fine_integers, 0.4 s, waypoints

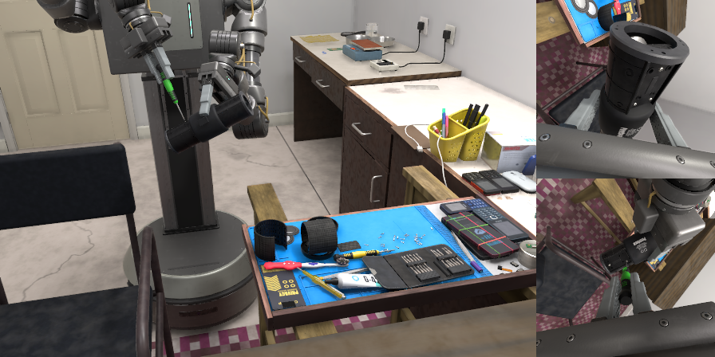R 507 -1 326, 43 34 -84, 38 78 50, 16. L 570 98 235, 72 -25 -65, 50 -46 74, 69. Camera 1620 47 611, -88 15 -46, 18 98 -3
50749,-117,32606,6979,26330,6433,1561,57037,9807,23481,21258,11114,7623,6917

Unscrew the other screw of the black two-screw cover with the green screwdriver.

50941,-32,32751,19489,21578,9002,0,56993,9741,23595,21267,11205,7617,5035
